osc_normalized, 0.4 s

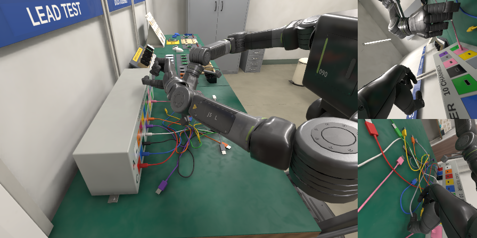R 543 -181 23, 43 -11 -90, 14 99 -6, 20, tips 20 20 107, 18 67 108, 6 43 74, -10 41 66, -21 39 59. L 660 -90 208, 89 -45 2, 44 87 -22, 10, tips 17 -29 107, 17 -65 108, 6 -43 74, -10 -40 66, -22 -39 59. Base. Camera 569 512 431, -2 -83 -56, -100 4 -2

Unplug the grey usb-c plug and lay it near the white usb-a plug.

[-0.001, -0.005, -0.014, 0.000, 0.001, 0.091, 0.56, 0.000, 0.000, 0.000, 0.000, 0.000, 0.000, 0.000, 0.000, 0.000, 0.000, 0.000, 0.000, 0.000, 0.000, 0.000, 0.000, 0.000, 0.000, 0.000, 0.000, 0.000, 0.79, 0.000, 0.000, 0.000, 0.000, 0.000, 0.000, 0.000, 0.000, 0.000, 0.000, 0.000, 0.000, 0.000, 0.000, 0.000, 0.000, 0.000, 0.000]
